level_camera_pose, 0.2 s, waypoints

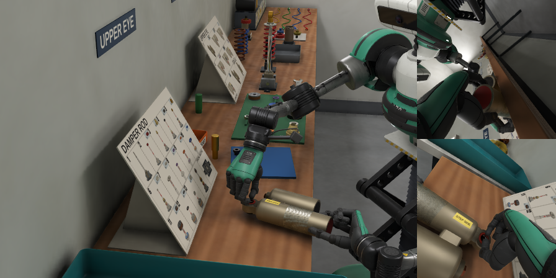R 101 729 1265, 0 100 0, -52 0 -86, 1, tips 18 35 106, 19 59 108, 6 44 74, -10 40 66, -21 39 60. L 267 737 1169, -85 0 53, -53 -3 -85, 49, tips 15 -14 124, 23 -78 125, 6 -76 126, -10 -43 56, -22 -42 51. Base. Camera 767, 0 40 92, 100 0 0
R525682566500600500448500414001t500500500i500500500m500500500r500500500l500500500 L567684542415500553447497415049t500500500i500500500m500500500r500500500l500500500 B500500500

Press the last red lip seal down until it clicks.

R525684566500600500449500414001t500500499 L567684542416500554446496416034t501456486i498523495m500520493
